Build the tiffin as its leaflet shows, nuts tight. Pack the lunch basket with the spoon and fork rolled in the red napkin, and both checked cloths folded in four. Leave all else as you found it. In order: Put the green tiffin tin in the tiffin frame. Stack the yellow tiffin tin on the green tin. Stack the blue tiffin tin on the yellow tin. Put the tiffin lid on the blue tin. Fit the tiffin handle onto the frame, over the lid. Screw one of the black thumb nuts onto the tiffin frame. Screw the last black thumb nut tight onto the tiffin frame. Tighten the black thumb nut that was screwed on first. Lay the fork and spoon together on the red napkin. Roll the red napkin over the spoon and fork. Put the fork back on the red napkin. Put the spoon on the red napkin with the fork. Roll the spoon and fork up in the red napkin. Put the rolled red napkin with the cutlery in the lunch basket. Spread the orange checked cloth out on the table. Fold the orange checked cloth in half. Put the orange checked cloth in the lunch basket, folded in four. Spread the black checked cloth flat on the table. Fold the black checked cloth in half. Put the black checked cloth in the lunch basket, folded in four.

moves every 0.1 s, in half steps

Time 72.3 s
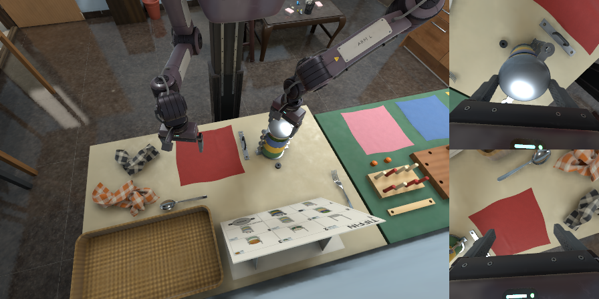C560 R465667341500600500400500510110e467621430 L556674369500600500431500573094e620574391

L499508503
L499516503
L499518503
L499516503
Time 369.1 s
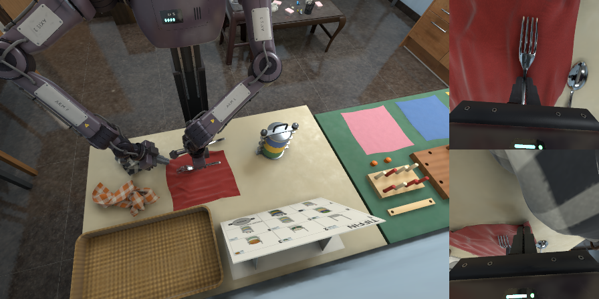C560 R439712351556582513476501597001e361594366 L474714346500600500477500597007e532616384

hold
hold
hold
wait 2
L503488501
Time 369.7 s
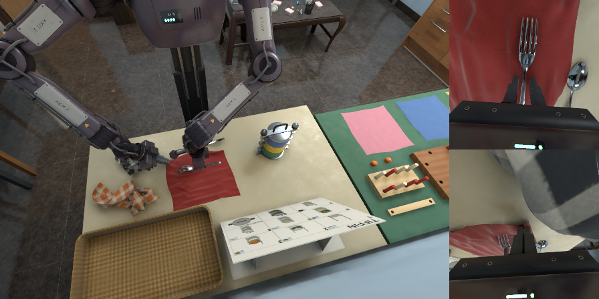C560 R439712351556582513476501597001e361594366 L474714347500600500477500597020e532616384

L503478501
L501474502
L502476504
L502476504
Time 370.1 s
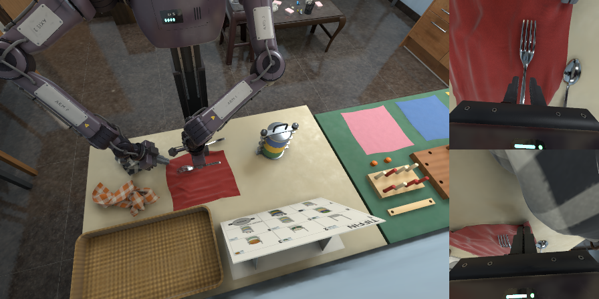C560 R439712351556582513476501597001e361594366 L474708346500600500477500597020e534614383

L503476505
L503478521
L506484539
L507488550500498500500e523500506
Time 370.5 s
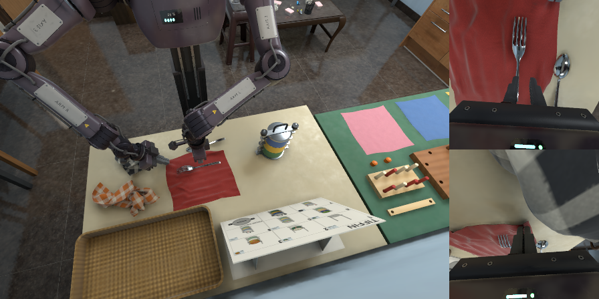C560 R439712351556582513476500597001e361594366 L475704352500600500476500597020e538614384

L508488547e521490501
L508486547e521484497
L506490548500498500500e518484496
L507500550e514488497
